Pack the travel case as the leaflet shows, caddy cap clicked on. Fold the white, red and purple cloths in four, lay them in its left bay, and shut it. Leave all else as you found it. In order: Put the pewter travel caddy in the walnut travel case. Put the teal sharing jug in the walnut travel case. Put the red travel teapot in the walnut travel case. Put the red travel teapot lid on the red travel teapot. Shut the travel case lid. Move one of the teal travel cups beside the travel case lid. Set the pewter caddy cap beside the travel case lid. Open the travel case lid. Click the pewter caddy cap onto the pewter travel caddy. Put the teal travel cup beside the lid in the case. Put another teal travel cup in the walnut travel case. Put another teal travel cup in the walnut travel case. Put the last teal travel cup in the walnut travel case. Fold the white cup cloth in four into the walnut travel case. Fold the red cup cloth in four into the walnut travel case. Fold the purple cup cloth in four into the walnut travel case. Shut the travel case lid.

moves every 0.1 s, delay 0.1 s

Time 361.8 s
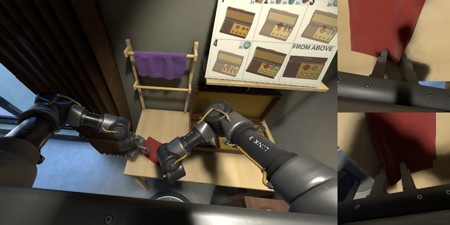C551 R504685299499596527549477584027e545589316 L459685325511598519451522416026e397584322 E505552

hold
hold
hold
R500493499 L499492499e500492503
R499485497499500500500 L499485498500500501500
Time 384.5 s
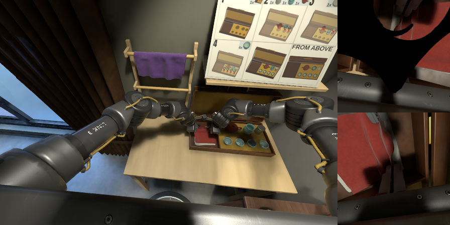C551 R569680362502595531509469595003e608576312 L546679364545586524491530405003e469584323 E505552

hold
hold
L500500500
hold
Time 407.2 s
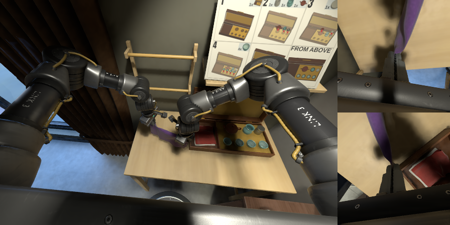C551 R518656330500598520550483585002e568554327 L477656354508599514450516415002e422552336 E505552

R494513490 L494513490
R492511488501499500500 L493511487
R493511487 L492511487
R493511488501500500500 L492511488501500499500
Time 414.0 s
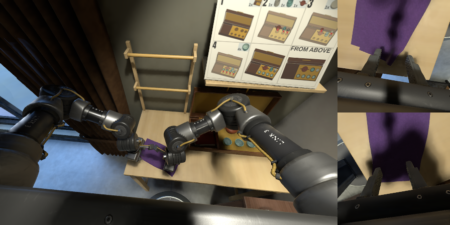C551 R499677308487598517522486597050e556583320 L461677316508599512478514403050e402579326 E505552

R496496517497481502500 L509497492496482498500
R497496516497482502500 L510496493496483498500
R496496515497482501500 L511496494497483498500
R496497513497482501500 L511498494497482498500
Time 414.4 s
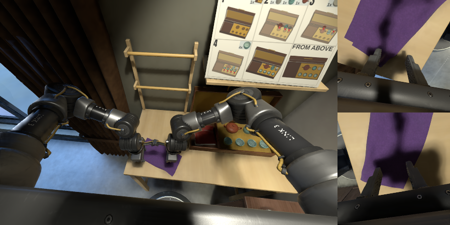C551 R498674315481598509497491600050e563578323 L465673313509599509504509400050e406578328 E505552

R495497512497481501500 L511498494497482497500
R495497511497482501500 L509497495498482497500
R495498510497482500500 L509498495498482498500
R495498509498482500500e487488503 L510498496499482498500
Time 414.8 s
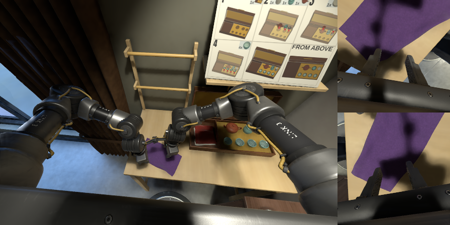C551 R496673320479598499471495596050e564575324 L469673311510599508529505404050e409579328 E505552

R495498508498482500500e488490502 L510498497499482498500
R494498507498482500500e487493501 L509498497499482498500
R495499507499482500500e485493501 L509498497499482498500
R495499507499482500500 L508499497500482498500
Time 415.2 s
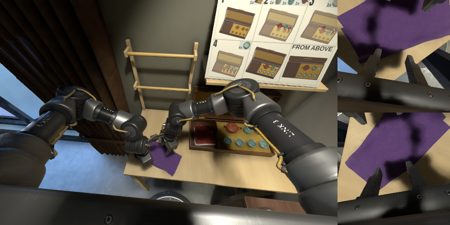C551 R494672323481598491447498585050e559571324 L473672310511599509553502415050e413581328 E505552

R495498506499482499500 L507499497500482499500e513502502
R495499505499482499500 L508499497500482499500e514501503
R495499504500482500500 L508499497500482499500e515501503
R495500504500482500500 L507500497500482499500e515502502
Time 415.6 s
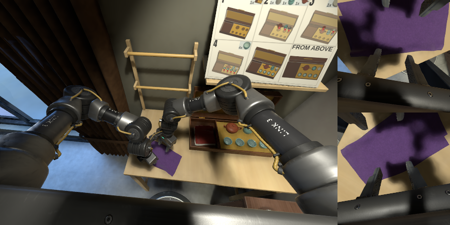C551 R492672325485598485427499568050e552568324 L476672309510599511573500432050e418582329 E505552

R494499504500482500500e484501497 L506500496500482500500
R495499503500486500500e489504497 L504499497500486500500
hold
L501500500
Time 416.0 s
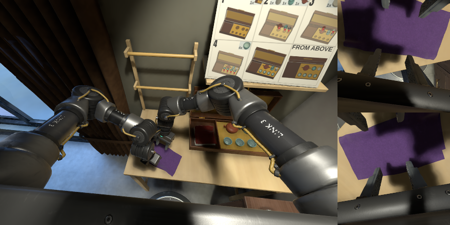C551 R489672327489598482414499551050e546568323 L478672308508599513586500449050e424583330 E505552

L501500500500500500500
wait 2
R498508499500499499500 L500508499500499500500
R495515498501498499500e490515495 L499516499501498500500
R493519497501497499500e491521492 L499520498501498499500
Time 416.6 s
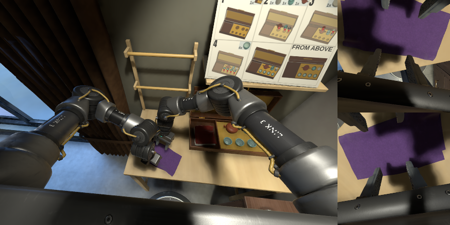C551 R489673327489598482414499550050e544568323 L479672308508599514587500450050e425584330 E505552

R494518497 L499518499501498499500
R497517498501499500500 L499517499
R499515499501499500500e495514495 L500515500
R501513500e498515495 L500513500
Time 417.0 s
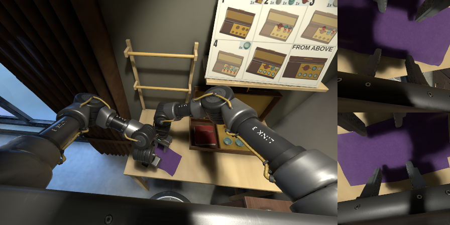C551 R487680326490598483412500548050e541576320 L479680307508599515588500452050e423590327 E505552

R500512500e500514494 L500512500
R501510500 L500509500
R500507500 L500507500
R500505500 L500505499
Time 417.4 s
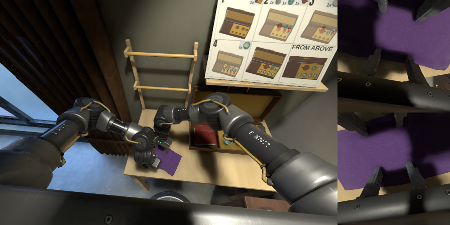C551 R487685326490598483412500547050e540581318 L478685307508599515588500452050e422593325 E505552

R500504500 L500504499
L501502500
hold
L500502500
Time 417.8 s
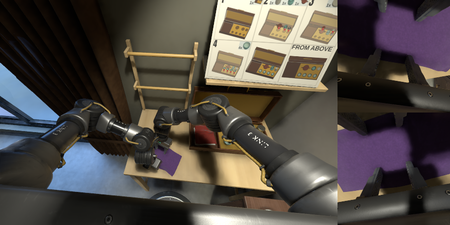C551 R487686326491598483412500547050e539582318 L478687308508599515588500452050e421594324 E505552

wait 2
R500502500500500500497 L500502500500500500497
R500502500500500500496 L500502500500500500508
R500502500500500500508
R500502500500500500497 L500502500500500500497
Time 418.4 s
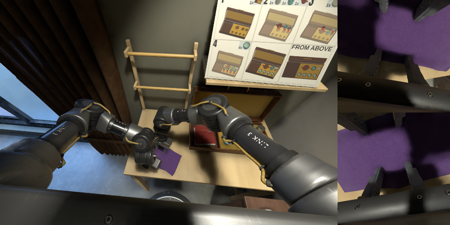C551 R487686326491598483412500547047e539582318 L478687308508599515588500452048e421594324 E505552

hold
L500502500500500500497
R500502499500500501508
L500502500500500500497
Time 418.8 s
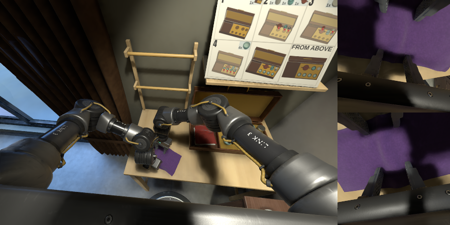C551 R487686326491598483412500547046e539582318 L478687308508598515588500452042e421594324 E505552

hold
R500502500499500500497 L500502500500500500497
hold
R500502500500500500497 L500502500500500500497
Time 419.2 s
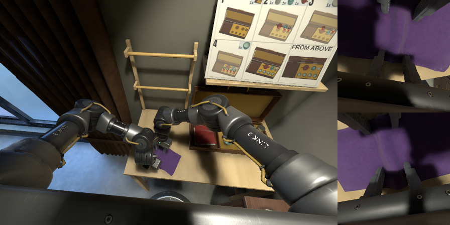C551 R487686326491598483412500547042e539582318 L478687308508598515588500452036e421594324 E505552

hold
R500502500500500500497 L500502500500500500497
hold
R500502500500500500497 L500502500499500500497
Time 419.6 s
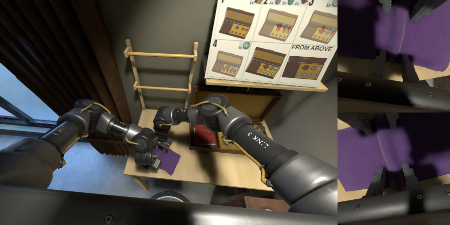C551 R487686326491598483412500547036e539582318 L478687307508598516588500452031e421594324 E505552

hold
R500502500500500500497 L499502500500500500497
hold
R500502500500500500497 L500502500500500500497
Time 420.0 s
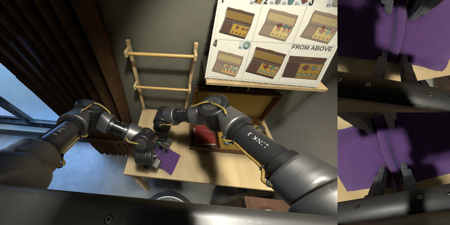C551 R487686326491598483412500547030e539582318 L478687307508598515588500452025e421594324 E505552

hold
R500502500500500500497 L500502500500500500497
hold
R501502500500500500497 L500502500500500500497
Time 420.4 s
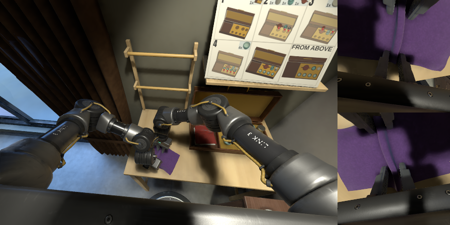C551 R487686326491598483412500547025e539582318 L478687307508598516588500452020e421594324 E505552

hold
R500502500499501500497 L500502500499500500497
hold
R500502500500500500497 L500502501500500500497
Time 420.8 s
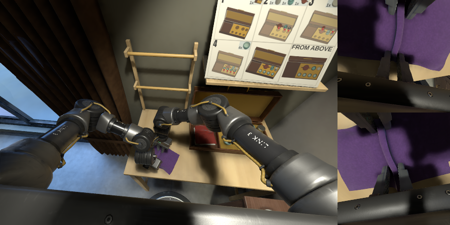C551 R487686326491598483412500548019e539582318 L478687307508599515588500452014e421594324 E505552

hold
R501502499500500500497 L500502500500500500497
hold
R501502500500500500497
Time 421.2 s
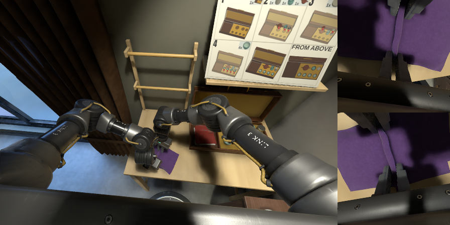C551 R487686326491598483412500548013e539582318 L478687308508598515588500452009e421594324 E505552

hold
hold
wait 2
R501502500499500500497 L500502500500500500497
hold
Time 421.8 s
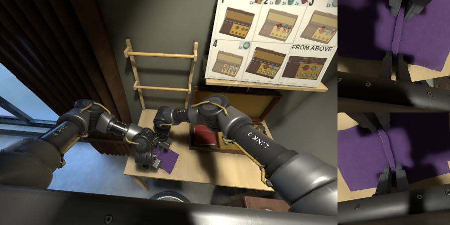C551 R487686326491598483412500547010e539582318 L478687308508598515588500452009e421594324 E505552

R501502500500500500500
hold
R501502500500500500497 L500502500499500500497
R501502500500500500506
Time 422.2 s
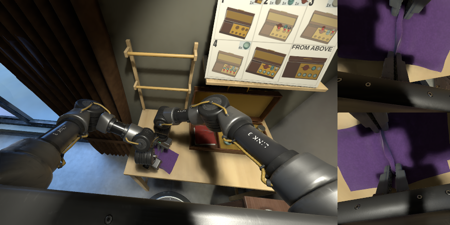C551 R487686326490598483412499547009e540582318 L478687308508598516588500452002e421594324 E505552

R501502500500500500506
hold
hold
L500502500500500500506
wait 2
R501499500 L500498500
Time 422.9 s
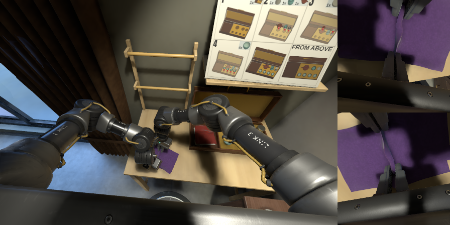C551 R487686326490598483412499547010e540582318 L478687308508599515588500452003e421594324 E505552

R501496500 L500495500
R501494500 L500493500
R501492500 L500492500
R501492500 L500491500
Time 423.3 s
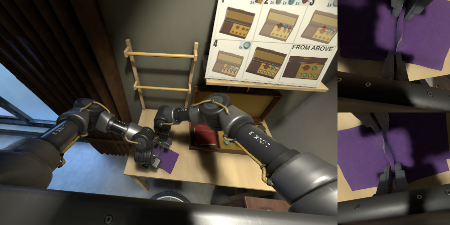C551 R487685326490598483412499547010e541581318 L478685307508599515588500453003e421593324 E505552

R501491500 L500491500
R502488500500501500500 L500488501500501500500
R503484500500503500500 L501484501500502500500
R504482501500504500500 L501482502500503500500
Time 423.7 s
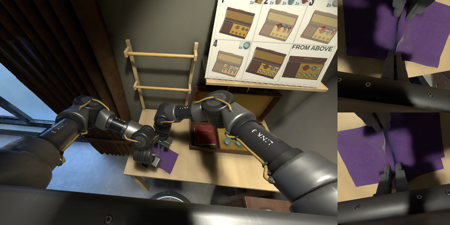C551 R488681326490598483412499548010e543579320 L478681308509599515588500452003e422591326 E505552

R504482500500504500500 L501482502500504500500e504483508
R503482500500504500500 L501482502500504500500
R503482500499504499500 L501482501500504500500
R503482500499503499500 L501482501500504501500
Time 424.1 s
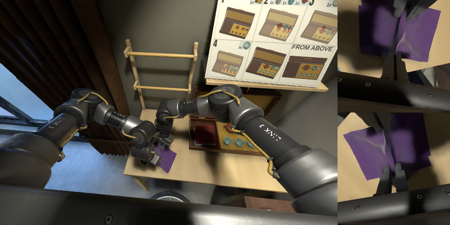C551 R489674326489598484415499553010e547574322 L479673309510598515585500448003e423584329 E505552

R503483501500503500500 L501483502500504501500e506481508
R502489500 L500489501e504484507
R501496500500501500500
hold
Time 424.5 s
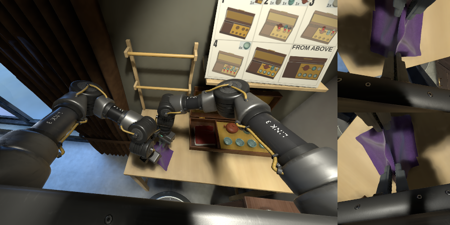C551 R490667326489598484417499556010e550571324 L479667309510598514583500444003e425578332 E505552

hold
hold
hold
hold
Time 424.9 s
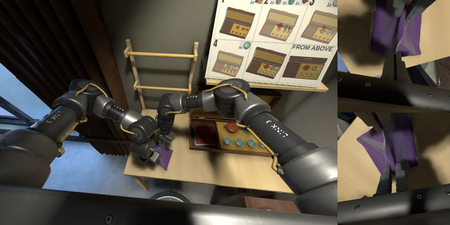C551 R490667326489598484417500556010e550570323 L479667309510599514583500444003e425578332 E505552

R504493500501503500500 L502492501500503500500
R506485501501506501500 L503485503501506500500
R508481501501508501500 L505481504502508500500e509477507
R509482501501507501500 L505482504502507501500e513471509
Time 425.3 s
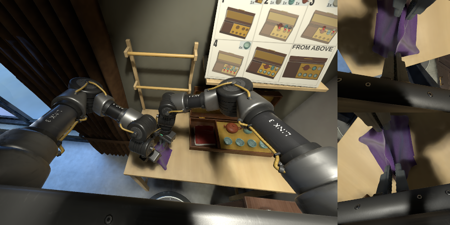C551 R491664326488598486420499560010e553569324 L479664310510598514580500440003e426575332 E505552

R509482501502507501500 L505481505502507501500e512472507
R509482501502507500500 L505481505501507501500e508478504
R510482501502508500500 L506482505501508501500
R513482502502508500500e517485503 L509483506502508500500
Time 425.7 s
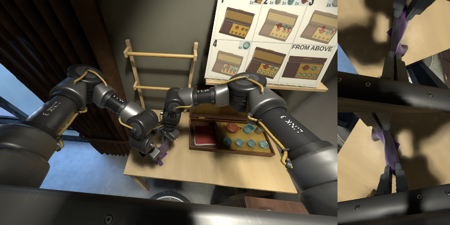C551 R494657327485598490426496568010e560565326 L481657312511598516574503432003e429565335 E505552

R515483502502508500500e519486502 L511483506503508500500
R517483502502508500500 L512482506503508500500
R517482502502508500500 L512482506502509500500
R515483502502508499500 L512483506502508500500
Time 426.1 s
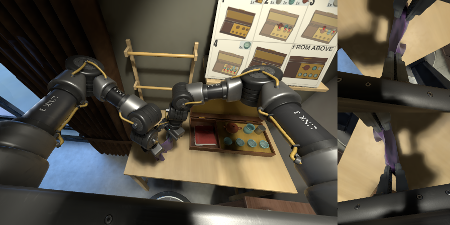C551 R500650327484599494435494576010e568560327 L485649314512598518565505425003e433558336 E505552

R508490501 L507490504501505500500
R503496500500502500500
R500500500
R500500500500500500500
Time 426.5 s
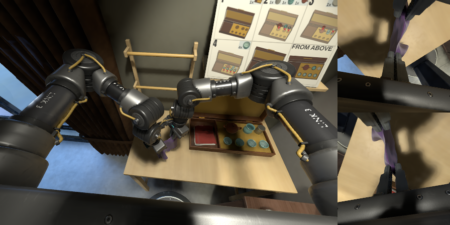C551 R504645328484599497441493580009e572557327 L488645316514597518559507420003e434554337 E505552

hold
hold
hold
hold
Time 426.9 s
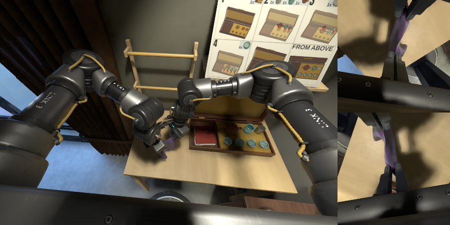C551 R504645328484599497441492580009e573557327 L488645316514597518560507420003e434554337 E505552

hold
hold
hold
R500500500
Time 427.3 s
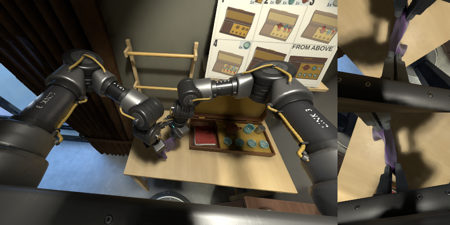C551 R504645328484599497441493580009e573557327 L488645316514597518560507420003e434554337 E505552

hold
hold
hold
hold
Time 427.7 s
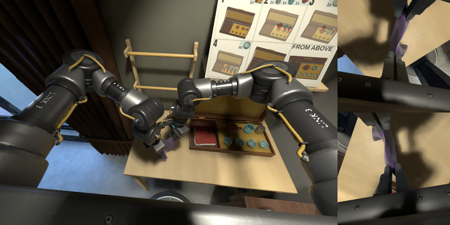C551 R504645328484599497441493580009e573557327 L488645316514597518560507420003e434554337 E505552

hold
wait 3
R510502499501505499500 L509501502501505499500
R521503498501510499500 L518502505502510499500
R527504498502512499500 L523503506502512499500
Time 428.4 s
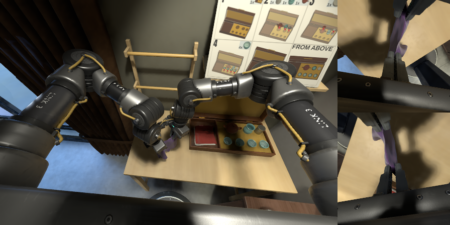C551 R506645328485599498442492581009e574557326 L490645316515597518558507419003e435555337 E505552

R528504498502512499500 L523504506502512499500
R527504498502512499500 L523504505502512498500
R525503498502512499500 L522503505502513498500
R525503498501512498500 L521503505502513499500
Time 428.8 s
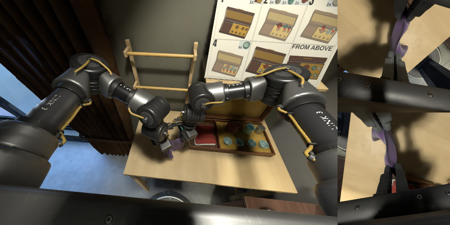C551 R516647327486599504457490590009e583559325 L498647318519596518543508410003e437558336 E505552

R526504497501512498500 L522504505502512499500e511502499
R528505493501512499500 L525505501501511498500
R530506489500511499500e521500493 L528505497501511497500
R531506487500511498500 L529505494500511497500
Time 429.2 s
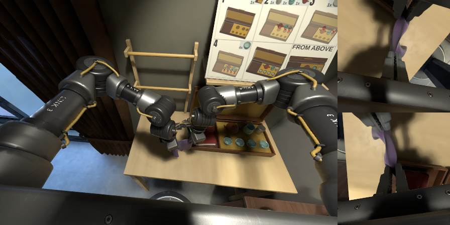C551 R527649326488599508473489596009e592560322 L508648320524596516527510404003e442559336 E505552

R529505487500510498500 L529505493500511497500
R529506487499510498500 L528505494500510497500
R530507487499510497500 L528506494500510497500
R531506487499511497500 L529506495500511497500
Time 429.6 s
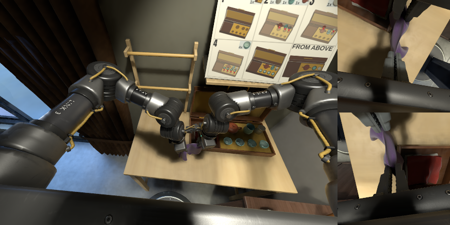C551 R540651321492599509488490599009e601560319 L520651318530595512512509401003e448563335 E505552

R530506488500510498500 L529506495500511497500
R527506494500508498500 L526506499500509498500e515505496
R524507500500507498500 L524506504500507498500e512503497
R522507503499507499500 L523506507499506497500e510503497
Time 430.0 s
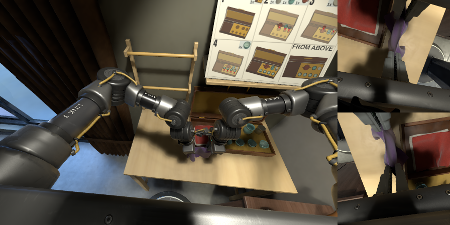C551 R552654316496599510501490600009e610562315 L532653316534594508498509400003e454567333 E505552

R521507504500506499500 L522506509500506497500e511506496
R514506509502503499500 L514506512502504498500e505504498
R507505513503501499500 L506505514503501498500
R502504516504501499500 L501505516504500498500
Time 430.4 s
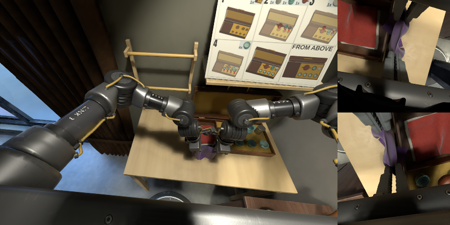C551 R560657318498599510509490599009e616563311 L540656320538592505490509401003e458569332 E505552

R501504517505500499500 L500505517504500498500
R501505517505500500500 L501505517504500498500
R502505517504500500500 L502505517505500498500
R502505516504500500500 L502505516505500498500
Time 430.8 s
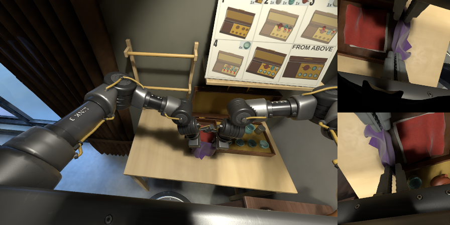C551 R561658325499599516509484598009e617564311 L541658327540591510491515402003e458570332 E505552

R501505516504500500500 L501505516504500499500
R501507516504500499500 L501506516503500499500
R502508517503500499500e497503501 L501508517502500499500
R502510517502500500500e497503501 L501510517502500499500
